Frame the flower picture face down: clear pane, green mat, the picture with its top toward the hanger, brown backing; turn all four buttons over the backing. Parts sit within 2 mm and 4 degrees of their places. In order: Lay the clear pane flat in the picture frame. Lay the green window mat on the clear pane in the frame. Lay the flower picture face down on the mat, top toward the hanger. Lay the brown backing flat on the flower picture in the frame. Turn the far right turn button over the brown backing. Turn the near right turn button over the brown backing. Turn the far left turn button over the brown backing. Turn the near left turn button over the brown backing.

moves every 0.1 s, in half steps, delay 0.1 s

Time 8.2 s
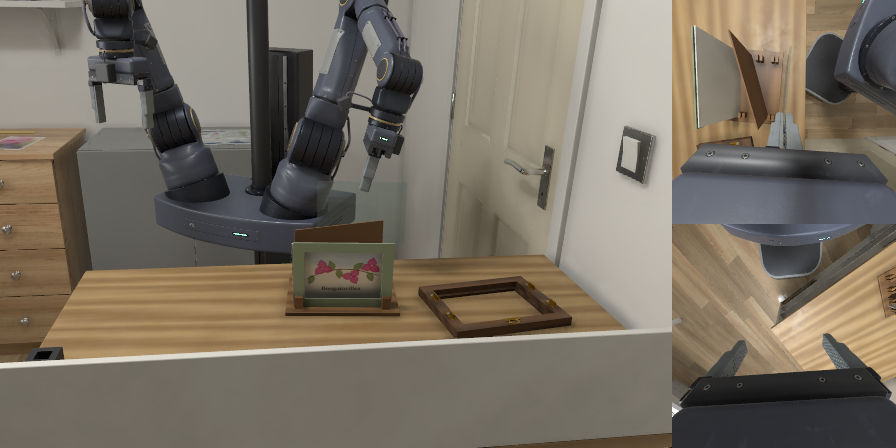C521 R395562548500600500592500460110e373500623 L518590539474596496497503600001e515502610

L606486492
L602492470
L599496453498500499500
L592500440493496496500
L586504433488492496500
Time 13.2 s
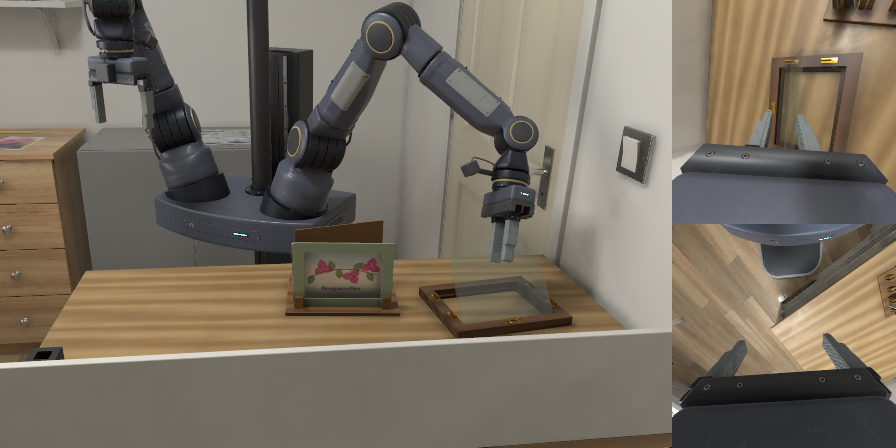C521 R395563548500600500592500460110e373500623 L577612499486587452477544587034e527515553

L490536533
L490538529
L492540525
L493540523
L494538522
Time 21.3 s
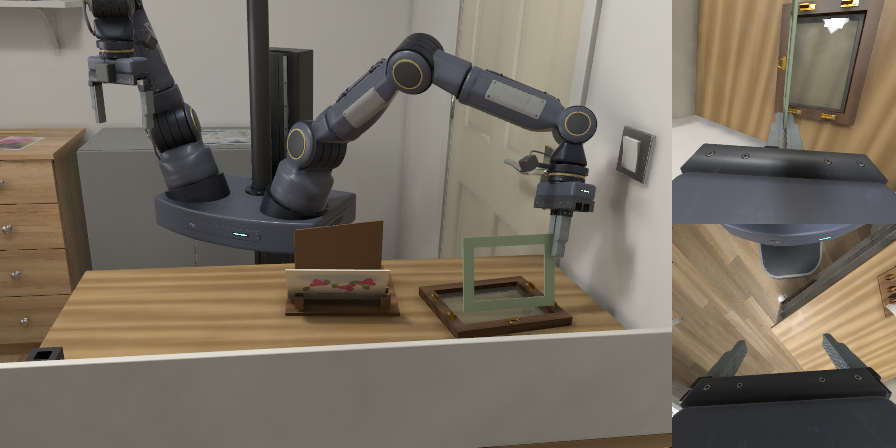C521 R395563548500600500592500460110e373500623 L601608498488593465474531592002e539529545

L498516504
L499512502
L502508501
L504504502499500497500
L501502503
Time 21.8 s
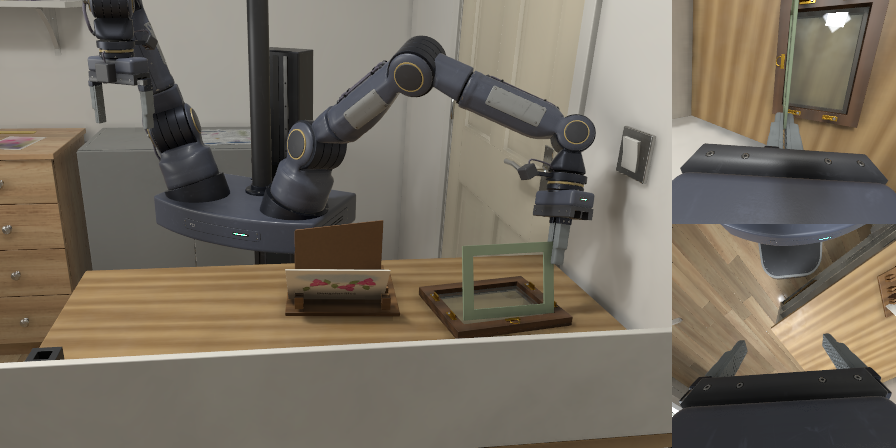C521 R395563548500600500592500460110e373500623 L602612498488593465474531591002e539531545

L497502501500500496500
L496504500503500495500
L494504499503500495500
hold
hold
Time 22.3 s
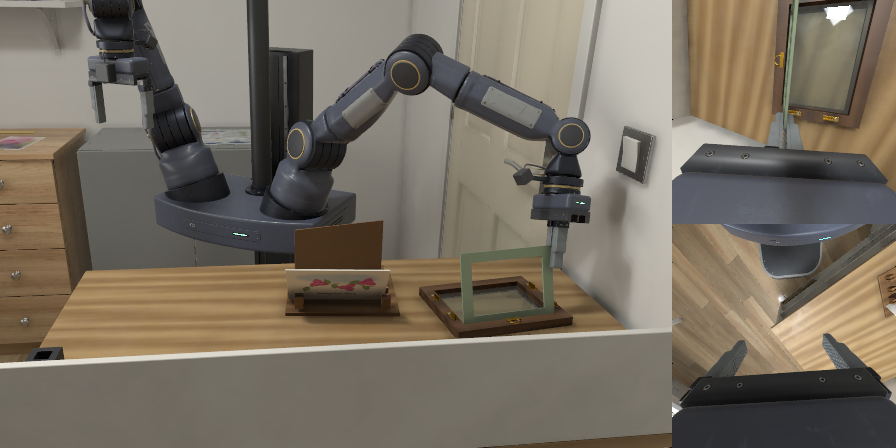C521 R395563548500600500592500460110e373500623 L601613498492594466475531592002e538530544

hold
L500500504494500499532
L498502508490500497500
L497502510488500496500
L495502511487500496500
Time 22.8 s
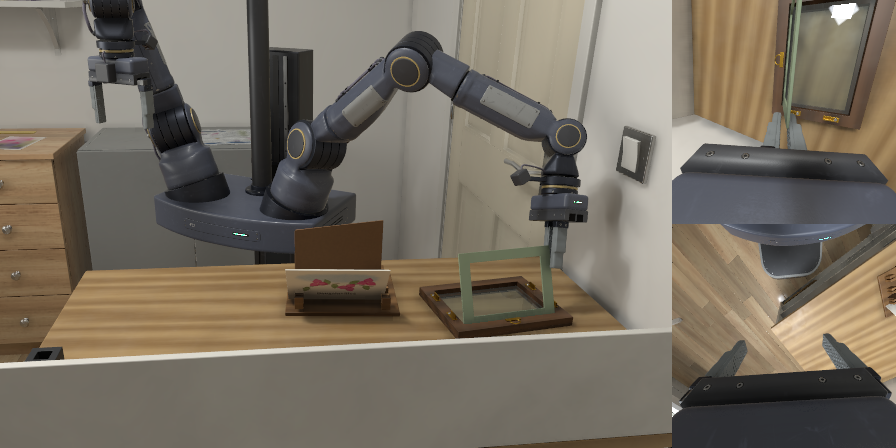C521 R395563548500600500592500460110e373500623 L601614499493592462476536590016e538528545

L491496513487500496500
L485488513488498496500
L476476513
L469472514
L473490523
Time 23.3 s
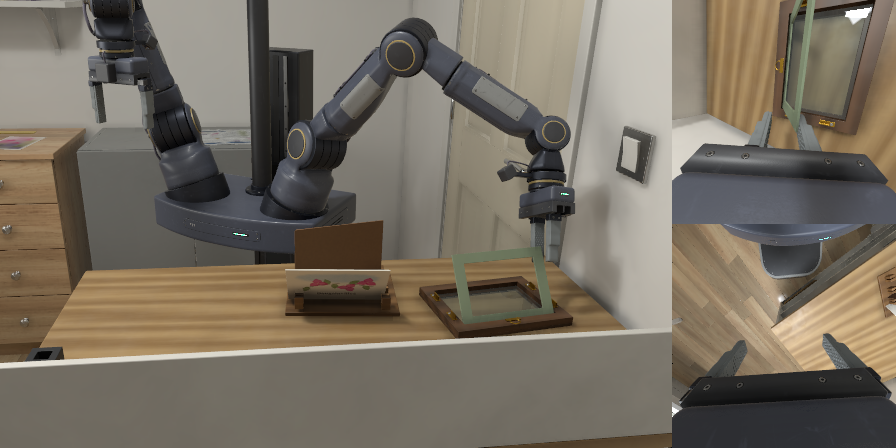C521 R395563548500600500592500460110e373500623 L596611502496588454476544586034e534521552

L482516531
L489530537
L489534535
L489538532
L490542529
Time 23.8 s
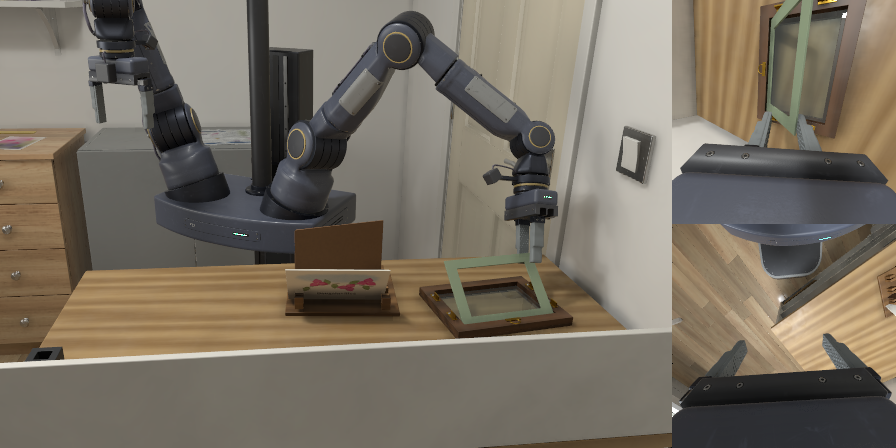C521 R396563548500600500592500460110e373500623 L593617509495588454476544586034e534519553

L493542523
L494542522
L494534522
L492522525
L494504526
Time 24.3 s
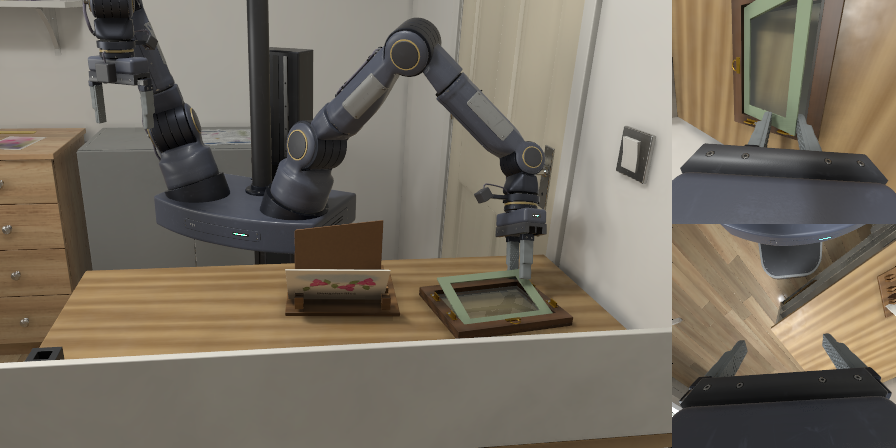C521 R396563548500600500592500460110e373500623 L591628515495589454476544587034e537522553

L492490525500502500500
L490472520506502496500
L483458512515504492500
L456448494526504488500
L430448479529506486500
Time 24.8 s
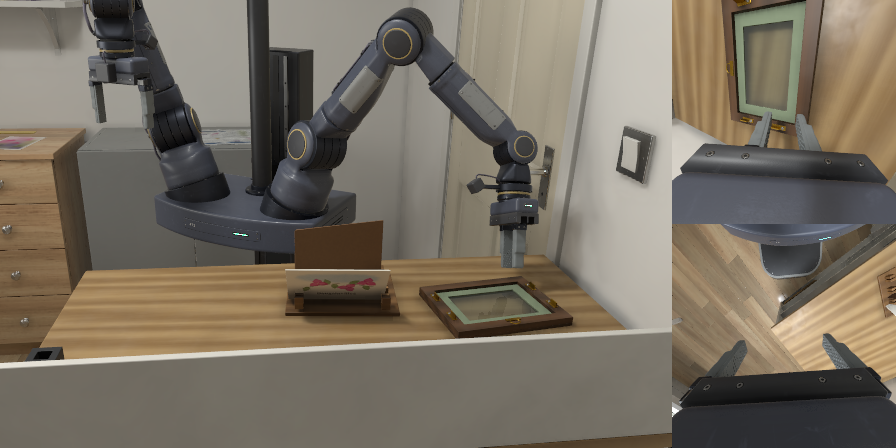C521 R396562548500600500592500460110e373500623 L586621518499593463480536591034e530515556

L414454467529506487500
L409462462525504490500
L407466459524504492500e446474511
L405468458521504493500
L403472457520504492500
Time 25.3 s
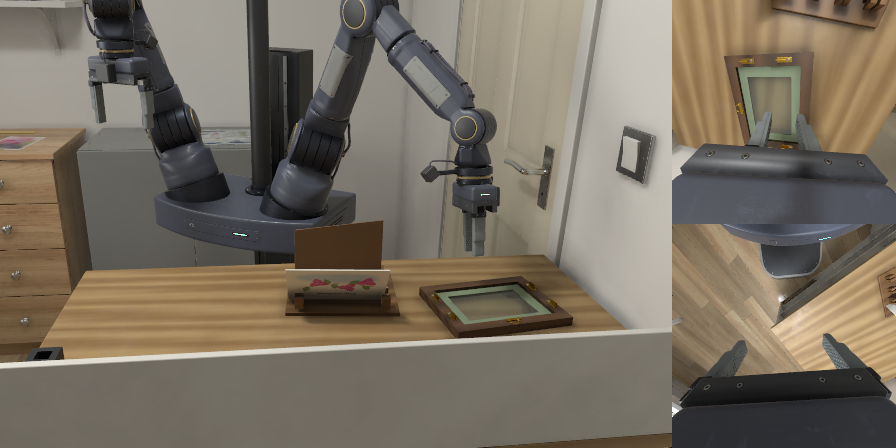C521 R395563548500600500592500460110e373500623 L565612509507598483487517598034e516507561

L403474457520504492500
L401476456521504495500
L401478456521504495500
L401480456519504494500
L400482458521504495500
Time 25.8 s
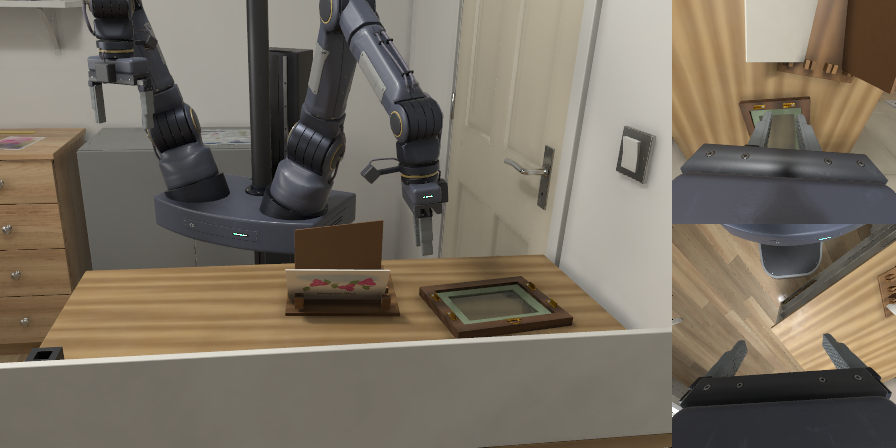C521 R395563548500600500592500460110e373500623 L539606497513599501491500600034e505505558

L402484459521504495500
L400486458522506495500
L402490459525506494500
L407494463529506494500
L422500473532506494500
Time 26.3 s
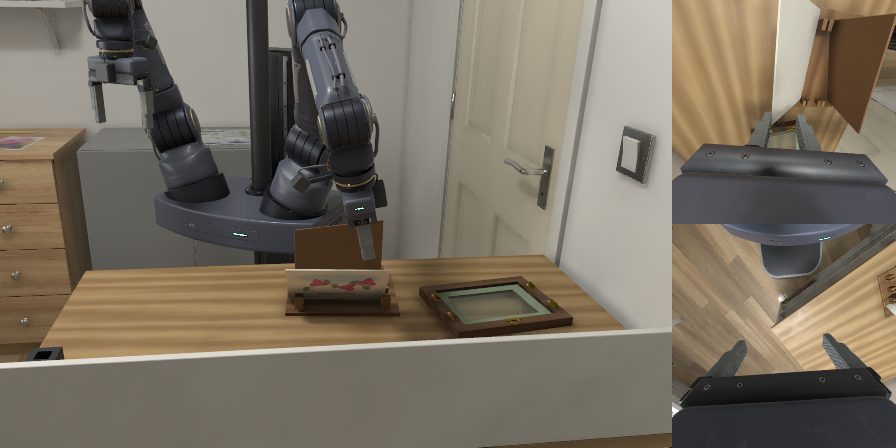C521 R395563548500600500592500460110e373500623 L513602486520596521495479598034e490510545

L447504485529506494500
L472506497521504497500
L491506505513502497500
hold
L501500503
